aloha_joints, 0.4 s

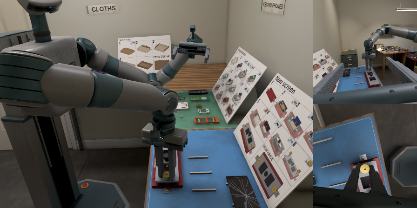R joints 112 40 -127 102 -77 65 155, 611 -265 47, 0 0 -100, -98 19 0, 27. L joints 47 27 -2 94 -67 88 -33, 627 173 312, 4 -100 -7, -99 -5 12, 128. Torso joints 636. Camera 770 -853 576, -26 87 -42, 96 26 -7
[0.821, 0.473, -0.026, 1.638, -1.177, 1.544, -0.581, 1.00, 1.955, 0.694, -2.220, 1.778, -1.346, 1.138, 2.699, 0.21, 0.636]

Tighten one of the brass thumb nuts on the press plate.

[0.821, 0.473, -0.027, 1.637, -1.177, 1.544, -0.581, 1.00, 1.942, 0.699, -2.202, 1.777, -1.356, 1.150, 2.500, 0.32, 0.636]
